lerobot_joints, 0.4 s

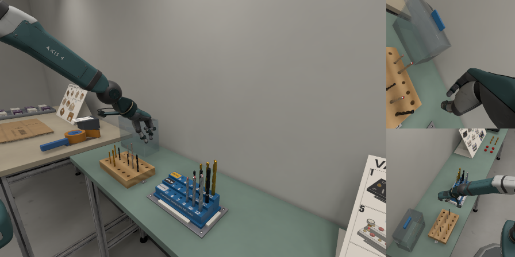R joints 17 10 120 7 -23, 563 -154 173, 7 -26 -96, 100 1 7, 5, tips 15 32 125, 15 62 125, 7 43 74. Torso joints 618. Base. Camera 15 -613 460, 85 40 -33, 44 -90 2
{"j1.pos": 17.2, "j2.pos": 10.2, "j3.pos": 119.7, "j4.pos": 6.6, "j5.pos": -22.7, "grip.pos": 6, "thumb_x.pos": 15.1, "thumb_y.pos": 32.1, "thumb_z.pos": 124.6, "index_x.pos": 15.5, "index_y.pos": 61.6, "index_z.pos": 125.3, "middle_x.pos": 6.6, "middle_y.pos": 43.5, "middle_z.pos": 74.2, "t1.pos": 617.8, "forward.pos": 0.0, "left.pos": 0.0, "turn_left.pos": 0.0}

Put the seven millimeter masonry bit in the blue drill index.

{"j1.pos": 6.2, "j2.pos": 12.7, "j3.pos": 120.7, "j4.pos": 2.9, "j5.pos": -22.2, "grip.pos": 6, "thumb_x.pos": 15.1, "thumb_y.pos": 31.9, "thumb_z.pos": 124.6, "index_x.pos": 15.7, "index_y.pos": 62.0, "index_z.pos": 125.0, "middle_x.pos": 6.6, "middle_y.pos": 43.5, "middle_z.pos": 74.4, "t1.pos": 617.8, "forward.pos": 0.2, "left.pos": 0.0, "turn_left.pos": 0.0}
